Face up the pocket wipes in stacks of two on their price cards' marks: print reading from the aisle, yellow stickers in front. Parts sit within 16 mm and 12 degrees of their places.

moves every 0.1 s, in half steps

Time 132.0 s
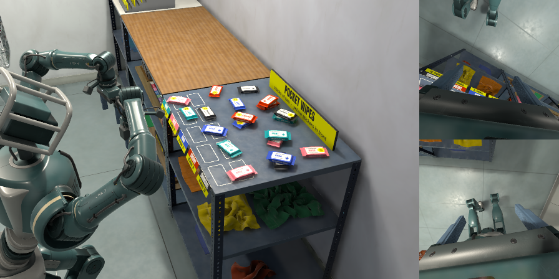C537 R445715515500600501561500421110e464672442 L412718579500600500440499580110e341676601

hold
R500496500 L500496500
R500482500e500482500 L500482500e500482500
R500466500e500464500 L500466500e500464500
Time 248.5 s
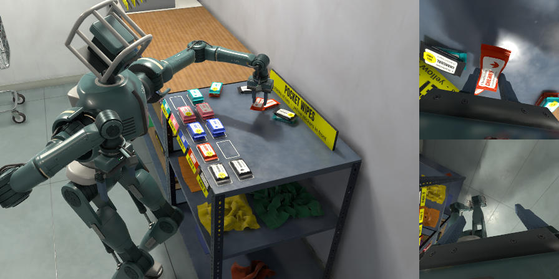C537 R440711474500600500452500412110e377689446 L557754664506599514406501535042e487701689

L432502384497462504500
L432502384499462503497
L432502384499462503500e528492476
L432502384499462503500e538490469
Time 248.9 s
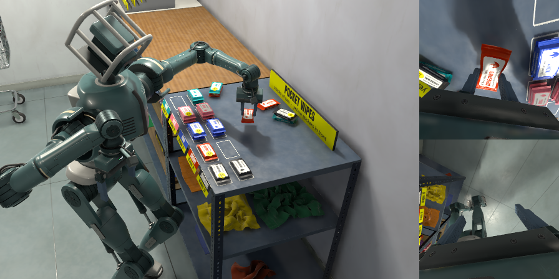C537 R440711474500600500452500412110e377689446 L543754640501599515400500507042e491700686

L432500384499462503500e544490462
L432500384498462501500e549490453
L436502386498464501500
L441518397499466503500
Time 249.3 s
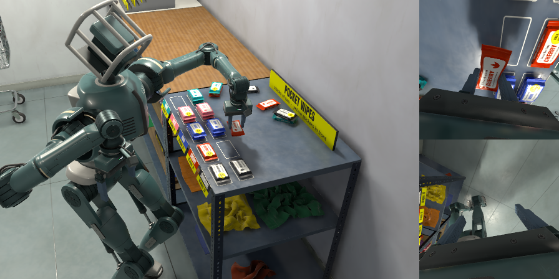C537 R440711474500600500452500412110e377689446 L530754618498599514402501482042e502698676

L450534417499472503500
L469532448500482500500
L487522477500492500500
L497510495
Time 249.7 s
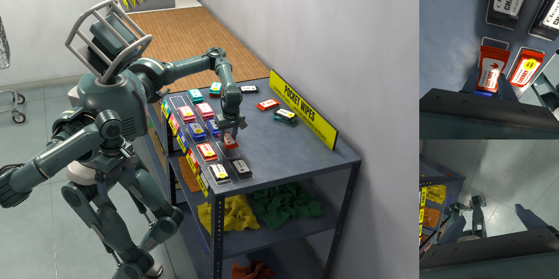C537 R440711474500600500452500412110e377689446 L521760602495599514406500466042e508700668

hold
L500500500
hold
L500504500
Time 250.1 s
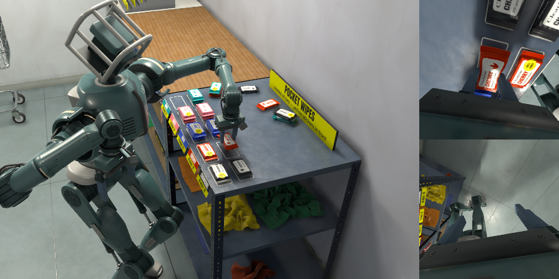C537 R440711474500600500452500412110e377689446 L521761602495599513406500465042e508700668

L499522503
L499542503
L499540503
L501528502
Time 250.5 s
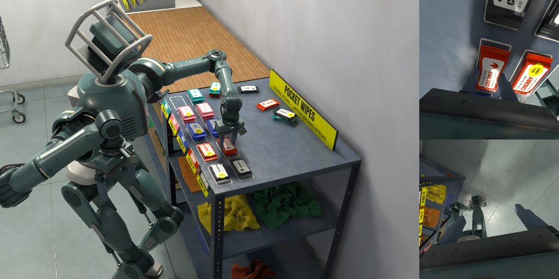C537 R440711474500600500452500412110e377689446 L521767603495599513406500466042e508703668

L500514500
hold
hold
L500498500500500500531
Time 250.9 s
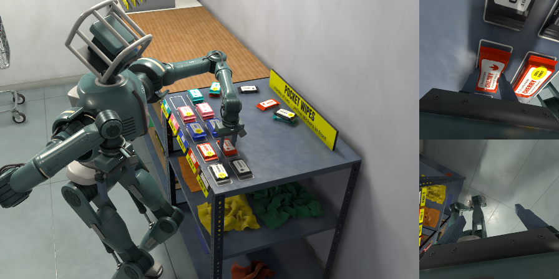C537 R440711474500600500452500412110e377689446 L521769603495599513406500466042e508703668

hold
L500498500
L500494500
L500478500
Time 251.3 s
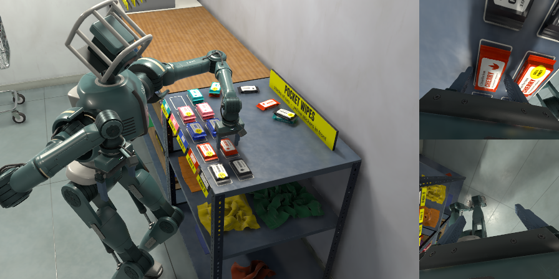C537 R440711474500600500452500412110e377689446 L521768603495599513406500466073e508703668

L501462506499498498500
L506450526497492499500
L511448552496484500500
L518466586495472498500
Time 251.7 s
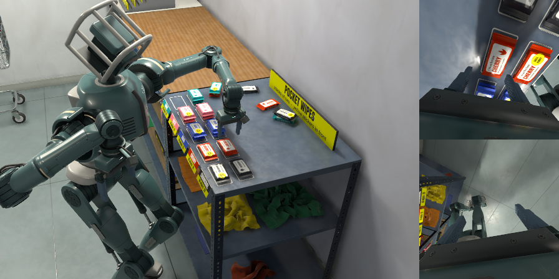C537 R440711474500600500452500412110e377689446 L523758611495599510410500457073e504700674

L525488610494464496500
L528500622494462496500
L528504622494462496500
L530502621494462496500
